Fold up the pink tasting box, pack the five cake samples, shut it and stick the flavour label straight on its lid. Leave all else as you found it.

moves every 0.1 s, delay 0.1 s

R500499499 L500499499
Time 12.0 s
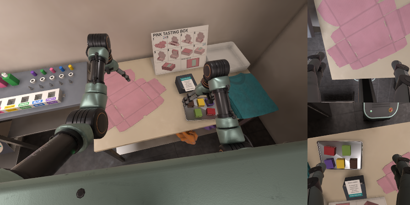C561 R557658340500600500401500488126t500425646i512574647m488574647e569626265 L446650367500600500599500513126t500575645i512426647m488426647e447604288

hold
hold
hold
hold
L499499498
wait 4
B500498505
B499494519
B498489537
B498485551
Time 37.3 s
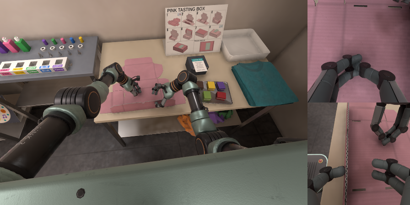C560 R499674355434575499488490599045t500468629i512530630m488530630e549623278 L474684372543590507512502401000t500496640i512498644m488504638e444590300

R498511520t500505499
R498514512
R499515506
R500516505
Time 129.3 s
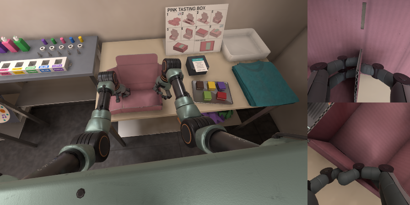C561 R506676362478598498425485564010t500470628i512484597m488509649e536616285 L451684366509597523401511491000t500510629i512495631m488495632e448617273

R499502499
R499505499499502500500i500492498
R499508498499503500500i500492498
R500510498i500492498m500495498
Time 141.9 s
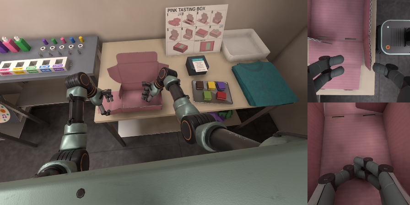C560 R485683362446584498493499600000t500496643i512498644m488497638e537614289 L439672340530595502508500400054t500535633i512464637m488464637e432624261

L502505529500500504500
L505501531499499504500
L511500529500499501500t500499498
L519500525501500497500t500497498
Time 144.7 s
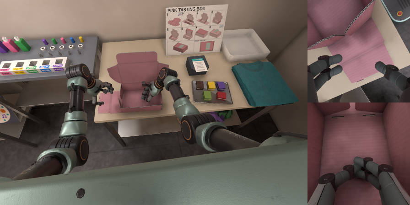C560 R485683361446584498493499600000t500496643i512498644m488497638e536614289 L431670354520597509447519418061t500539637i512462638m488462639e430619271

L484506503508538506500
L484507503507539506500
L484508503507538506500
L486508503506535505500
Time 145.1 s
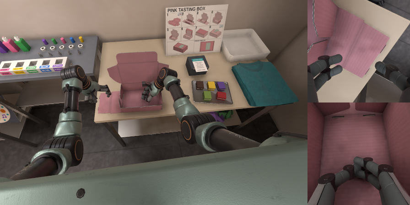C560 R485683361446584498493499600000t500496643i512498644m488497638e537614289 L423673355518598510411520460061t500539637i512462638m488462639e426618271

L492505502504522503500
L497501502502509501500
hold
L501500501
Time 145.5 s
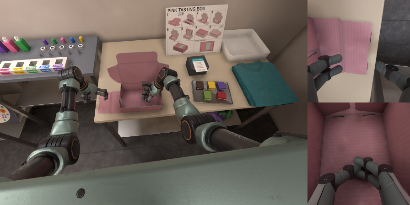C560 R485683361446584498493499600000t500496643i512498644m488497638e537614289 L419675355517598510402518494061t500539637i512462638m488462639e424617272

hold
hold
hold
L501501500
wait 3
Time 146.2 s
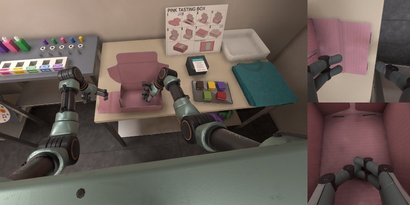C560 R485683361446584498493499600000t500496643i512498644m488497638e537614289 L419675355517598511402518494061t500539637i512462638m488462639e424618271

Lt500496495i500505493m500506493
Lt500495493
Li500505493m500505493
Lt500498497i500503497m500503497
Lt500499499
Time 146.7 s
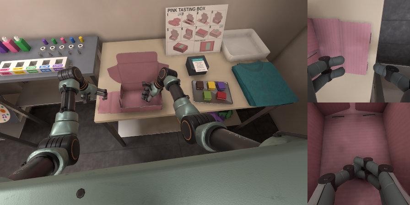C560 R485683361446584498493499600000t500496643i512498644m488497638e537614289 L419675355517598511402518494049t500534631i512468631m488468631e424618271

Lt500499499
Lt500498499
Lt500498502i500503499m500503499
L502507501t500499501i500501500m500501500
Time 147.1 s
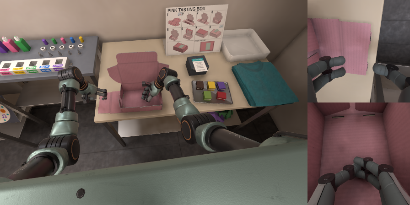C560 R485683361446584498493499600000t500496643i512498644m488497638e537614289 L419675355517598511402518494047t500533629i512469630m488469631e424618271

L503520501t500498500i500502499m500503499
L503527501t500499499i500499501m500499501
L503524502m500499500
L503516502
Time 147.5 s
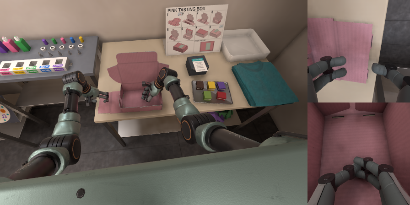C560 R485683361446584498493499600000t500496643i512498644m488497638e537614289 L420683355517598510402518494044t500531630i512470630m488471631e425617272

L505510502
L507505501
L509502502
L509501501
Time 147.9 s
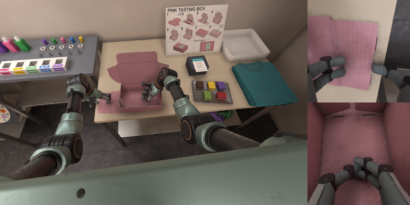C560 R485683361446584498493499600000t500496643i512498644m488497638e537614289 L422686355517598510402518494045t500531630i512470631m488470630e426617272

hold
L505501501t500498499
L505499501t500496499
L505496501
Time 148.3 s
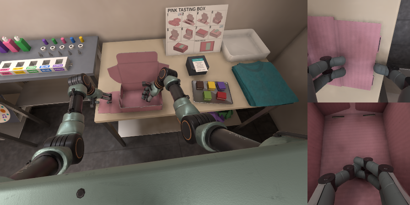C560 R485683362446584498493499600000t500496643i512498644m488497638e537614289 L423686355516598511402517494048t500535630i512470631m488470630e427618272

L505491501t500494498
L506486501
L509483502t500493498
L513482502t500492498
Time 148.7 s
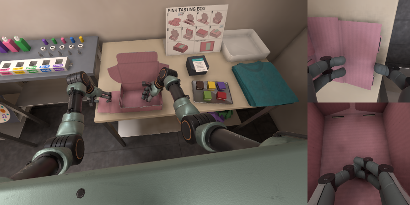C560 R485683361446584498493499600000t500496643i512498644m488497638e537614289 L424682355516598511402517494049t500535630i512470631m488470630e428618272

L516482502t500491498
L520483503t500490497
L523485503
L526491503499500497500t500491498
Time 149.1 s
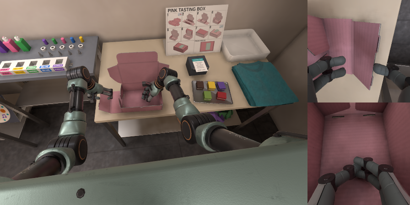C560 R486683362446584498493498600000t500496642i512498644m488497638e537614289 L428673356516598511402517494046t500533629i512470631m488470630e430618272

L525499503499501494500
L523507503500501493500
L516514502500501493500t500500503
L505521501500500493500t500504505
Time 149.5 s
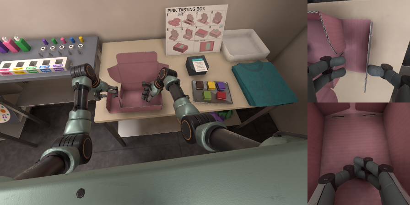C560 R485683362446584498494498600000t500496643i512498644m488497638e536614290 L437672357522597511403523495035t500522623i512470631m488470630e433618273

L491526500500500493500t500506506
Rm500492499 L489523500t500505503
L499520500500500498500t500504502
L509516501500500499500t500504501
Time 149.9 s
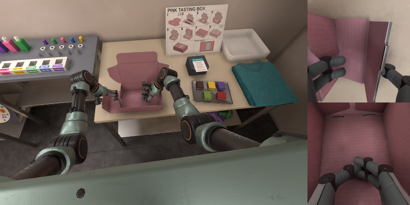C560 R485683361446584498493499600000t500496642i512498644m488497638e537614289 L435681356530595511405530495043t500530630i512470631m488470630e430618272

L512510502
L511506502t500502500i500501499
L513503502t500498499i500503499m500502500
L514503502t500494498i500504498m500504499
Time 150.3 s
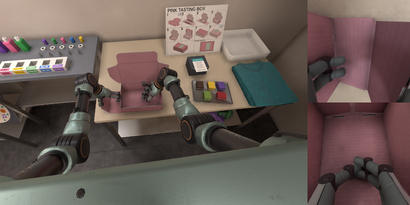C560 R485683362446584498493498600000t500496642i512498644m488497638e537614289 L438685357530595511405530495048t500535631i512470631m488470630e432618273

L512502501t500492499i500504499
L511498501t500492499
L512492501t500494500i500500501m500501500
L513487501t500494500m500499501
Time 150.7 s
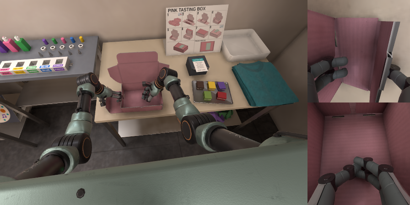C560 R486683362447584498493499600000t500496642i512498644m488497638e537614289 L440684357529595511405530495046t500536630i512474629m488473630e434618273

L514484502t500495500i500498501m500498501
L517484502500501498500i500498500
L523485503i500498500m500498500
L527487503500501497500t500492499i500498500
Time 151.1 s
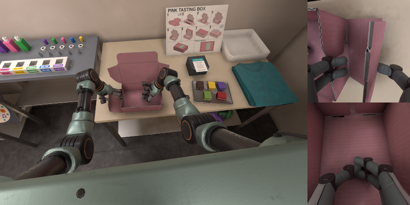C560 R486683362447585498493499600000t500496642i512498644m488497638e537614289 L443677357529595511405530495051t500541631i512472630m488472630e435619272

L530489503500501495500t500492499
L531492503499501494500m500499500
L531496502499501493500t500487499i500498500m500498500
L500502503500500500500t500486500
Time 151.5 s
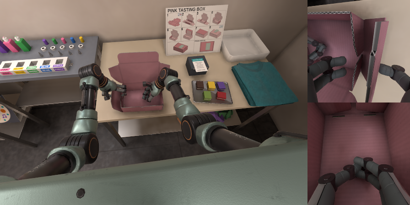C560 R486683362447585498493498600000t500497642i512498644m488497638e537614290 L450670359532594512406533496052t500540628i512471630m488471630e439618274

Lt500488501
R502520492 Lt500493500
hold
hold
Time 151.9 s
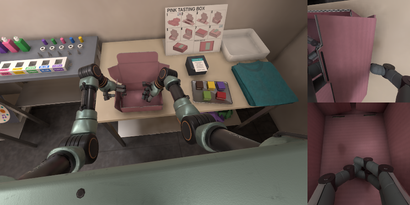C560 R486683361447585498493499600000t500497642i512498644m488497638e537614289 L449671358531594512405532495041t500527629i512469630m488469630e439618273

L514501500499500497500t500500501
L525502500499501494500
L520502500499501495500t500501500
L504500501t500502500
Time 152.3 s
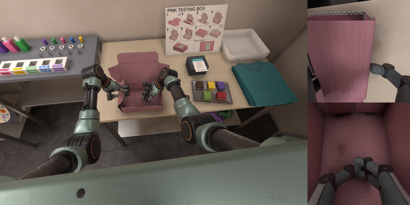C560 R486683361447585498493499600000t500497642i512498644m488497638e536614289 L455671358536593511407537496041t500528630i512469630m488469630e440618273

L488496500499500501500
L476490499499500503500t500502499
L471481499
L474473499
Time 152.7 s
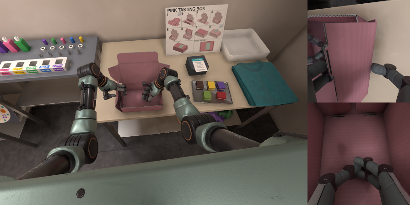C560 R486683361447584498493499600000t500497642i512498644m488497638e536614289 L449668357534593510406535496044t500531630i512469630m488469630e438618273

L473467497499500498500t500501500
L472465495498500494500
L469472493497500490500
L466484492497501488500
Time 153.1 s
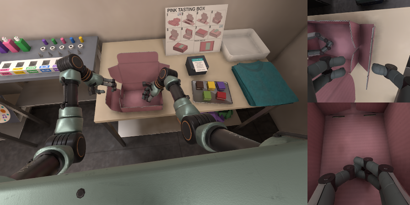C560 R485683361447584498493499600000t500497642i512498644m488497638e536614289 L437654355539592509408540495045t500531629i512469630m488469630e428617273

L464505491496501485500
L464519492496501484500
L476517496498500489500
L491508499
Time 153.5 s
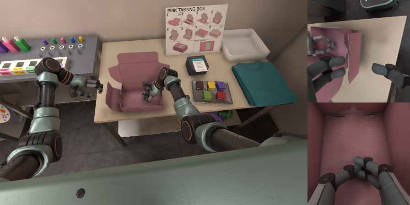C560 R486683361447585498493499600000t500497642i512498644m488497638e537614289 L423656351557582504418557494045t500532629i512469630m488469630e412613272

hold
hold
hold
hold
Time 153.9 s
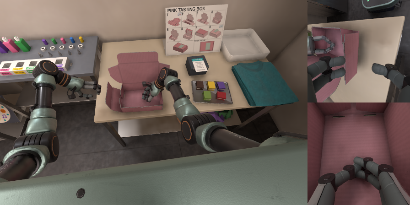C560 R486683361447585498493499600000t500497642i512498644m488497638e536614289 L423657351558581505419559494045t500532629i512469630m488469630e409612272

L499501502
L499502502499500500500
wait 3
Lt500496505i500508504m500508504
hold
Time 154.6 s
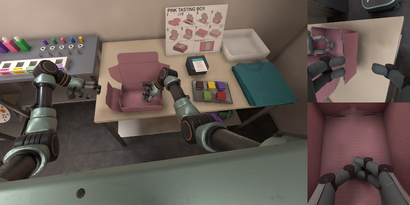C560 R486683361447585498493499600000t500497642i512498644m488497638e537614289 L422657351558581504419558493045t500532629i512469630m488469630e410612273

Li500516494m500508504
Lt500499502i500516493m500508503
Lt500500502i500515492m500508503
Lt500501502i500514491m500508503
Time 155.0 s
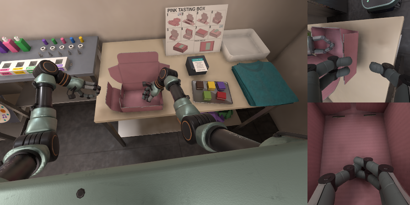C560 R486683361447585498493499600000t500497642i512498644m488497638e537614289 L422657351558581504419558493031t500528634i512484628m488477635e410612273

Li500513491m500508503
Lt500501502i500512490m500509503
Lt500501502i500511489
Lt500502502i500510490m500503503
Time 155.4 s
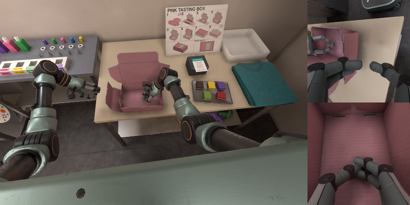C560 R486683361447585498493499600000t500497642i512498644m488497638e537614289 L422657351558581504419558493019t500529637i512499618m488486639e410612273

Lt500502502i500509492m500498504
Li500509493m500496504
L501503502500500499500i500508493m500495504
L502514502500500496500t500501501i500508493m500496503
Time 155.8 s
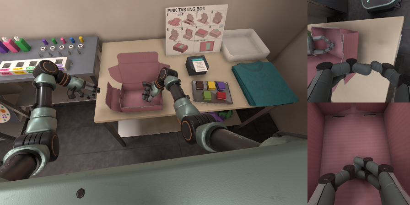C560 R486683361447585498493499600000t500497642i512498644m488497638e537614289 L422657351558581504419558493015t500531639i512510608m488487644e410612273

L503525503500501493500t500501501i500508493
L504531504501501491500t500501501i500507493m500499501
L507529504501501490500t500501501
L512521503501500488500
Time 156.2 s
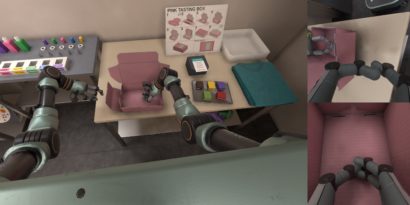C560 R486683361447585498493499600000t500497642i512498644m488497638e537614289 L424665351566575504425566495014t500532640i512519600m488484646e410610275

L518513503501500486500i500501499
L522506503501500485500
L522501503501500487500
L522498503501500490500
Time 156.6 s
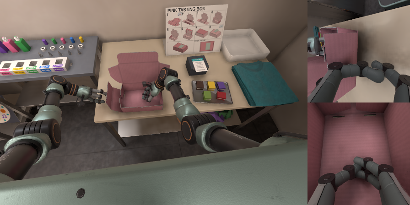C560 R486683361447585498493499600000t500497642i512498644m488497638e537614289 L431671352579561505439579496013t500533641i512522597m488484647e411606281

L521496503500500493500
L519493502500500495500
L516490502500500497500m500499501
L516489502m500498501
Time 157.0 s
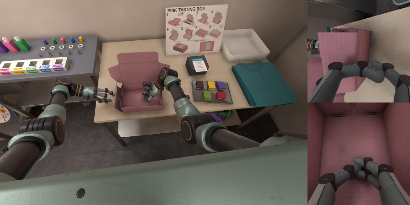C560 R486683361447585498493499600000t500497642i512498644m488497638e537614289 L439669353586551505449586497013t500533641i512522597m488485646e414606282

L517491502500500500500m500497501
L518495502500500502500m500496501
L518498503499500504500
L518500503499500505500m500496501
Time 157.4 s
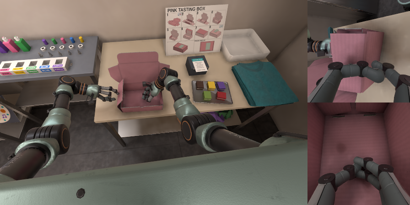C560 R486683361447585498493499600000t500497642i512498644m488497638e537614289 L446665353586551505449586497013t500533641i512522597m488484647e417612278

L518501503499500506500m500498501
L515505502499500511500m500500501
L512507502499500515500m500503500
L506505502499500512500m500505499
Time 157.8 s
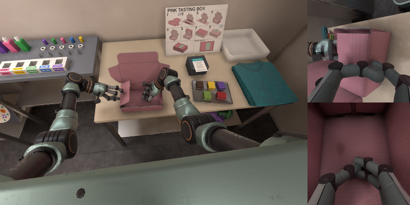C560 R486683361447585498493499600000t500497642i512498644m488497638e537614289 L453665354580560505440580496015t500533641i512522597m488481648e423615275

L502503501m500507498
Lm500507497
Lt500499499m500507496
Lt500497497
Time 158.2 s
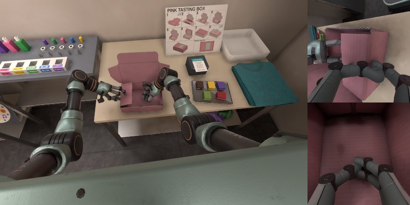C560 R486683361447584498493499600000t500497642i512498644m488497638e536614289 L454667354573568505432573496013t500533641i512522597m488484647e426616274

Lm500504497
L502503502498499505500m500501499
L504506503497498512500m500498502
L506507503497498515500m500496504
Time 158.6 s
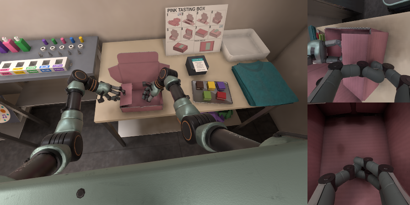C560 R486683361447585498493499600000t500497642i512498644m488497638e537614289 L455667354571570504430571495010t500531638i512522597m488486644e427616274

L506508503497498516500
L506510502498500516500m500497503
L506511501500502516500
L505509500500503511500m500503500
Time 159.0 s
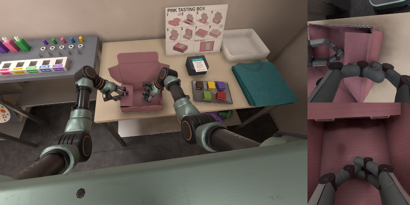C560 R486683362447585498493499600000t500497642i512498644m488497638e536614289 L456670354554584503416554491012t500530638i512522597m488481648e434617274

Lm500506497
Lm500508496
Lm500507496
hold
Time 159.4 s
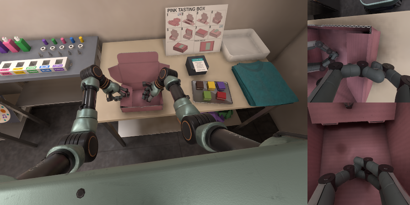C560 R486683361447585498493499600000t500497642i512498644m488497638e536614289 L457672354545589503411545493012t500531637i512522597m488482648e438618274

hold
L501502501499499500500
L501503502497493502500
L501504503494487504500
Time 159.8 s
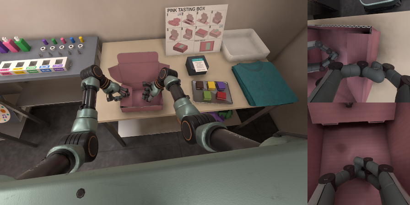C560 R486683361447585498493499600000t500497642i512498644m488497638e536614289 L457672354545589503411545493012t500531637i512522597m488483646e438618274

L501504503492484505500
L500503503491484505500
L500503503491483506500
L500503504491483506500m500499501
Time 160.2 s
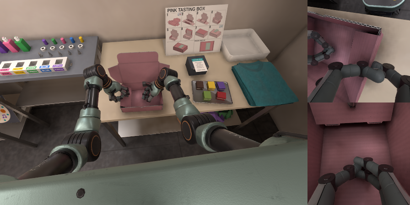C560 R486683362447584498493499600000t500497642i512498644m488497638e536614289 L456672355538593502412537471012t500531638i512522597m488484646e441617275

L500503504491483506500m500499502
L499503504492483506500m500498503
L500503504492483506500
L500504504492483505500m500502501
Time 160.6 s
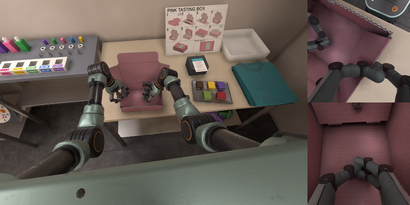C560 R486683361447584498493499600000t500497642i512498644m488497638e536614289 L456673356529596499419524446013t500532638i512522597m488482648e443615278

L499503504492483504500m500505498
L498502503493483504500
L497502503494482503500m500503497
L496501504495481501500m500506496
